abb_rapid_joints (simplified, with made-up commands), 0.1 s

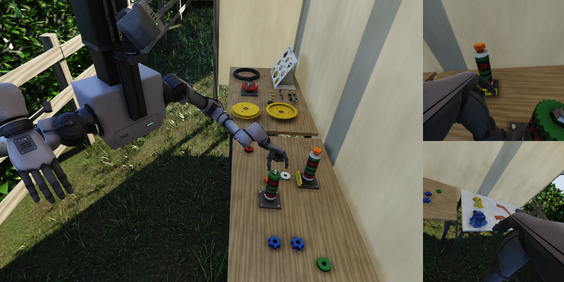R joints 50 98 125 -76 96 -145, 288 -345 1393, 0 0 -100, 100 0 0, 96, tips 15 -12 123, 26 105 124, 5 106 125, -16 106 122, -40 102 103. L joints -15 50 110 15 -60 96, 465 513 974, 38 -25 -89, -48 -88 5, 52, tips 15 -1 124, 25 -91 126, 5 -44 72, -11 -40 64, -27 -37 58. Torso joints 541. Base. Camera 883 -375 1867, -56 55 -62, 70 71 0
T_ROB_R: MoveAbsJ [50.2,97.7,125.3,-76.1,96.3,-144.8], v10, fine, tool0;
T_ROB_R: g_MoveTo 96.0;
T_ROB_R: Set_thumb [15.0,-12.0,123.1];
T_ROB_R: Set_index [25.9,105.4,124.4];
T_ROB_R: Set_middle [5.0,106.3,125.3];
T_ROB_R: Set_ring [-16.1,106.2,121.7];
T_ROB_R: Set_little [-39.7,102.0,103.2];
T_ROB_L: MoveAbsJ [-14.9,49.7,110.2,14.8,-59.9,95.7], v10, fine, tool0;
T_ROB_L: g_MoveTo 51.6;
T_ROB_L: Set_thumb [15.3,-0.9,124.5];
T_ROB_L: Set_index [24.5,-91.3,125.9];
T_ROB_L: Set_middle [5.0,-43.7,71.6];
T_ROB_L: Set_ring [-11.3,-40.0,64.0];
T_ROB_L: Set_little [-27.0,-37.3,57.9];
Set_torso [540.5];
Set_base [0.0,0.0,0.0];

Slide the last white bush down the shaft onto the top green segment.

T_ROB_R: MoveAbsJ [50.1,97.9,125.3,-76.1,96.2,-144.8], v10, fine, tool0;
T_ROB_L: MoveAbsJ [-11.7,44.5,100.4,9.9,-57.6,97.5], v400, fine, tool0;
T_ROB_L: g_MoveTo 51.4;
T_ROB_L: Set_thumb [15.5,-0.4,124.4];
T_ROB_L: Set_index [24.6,-91.7,125.9];
T_ROB_L: Set_middle [5.0,-44.0,73.2];
T_ROB_L: Set_ring [-11.3,-40.0,66.0];
T_ROB_L: Set_little [-27.2,-37.2,59.3];
